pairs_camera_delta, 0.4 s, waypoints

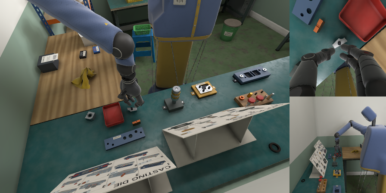R -62 35 796, 5 60 80, -81 -44 38, 14, tips 0 -19 177, 15 18 178, -15 17 178. Base. Camera 721, -5 -60 -80

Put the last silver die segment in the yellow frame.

position x=-7 y=+6 z=-2 rotation rx=-0.4 ry=-0.1 rz=+0.2 grip=+1 thumb thumb_x=+0 thumb_y=-1 thumb_z=+0 index index_x=+0 index_y=+0 index_z=+0 middle middle_x=+0 middle_y=+0 middle_z=+0 | base forward=+0 left=+0 turn_left=+0.0
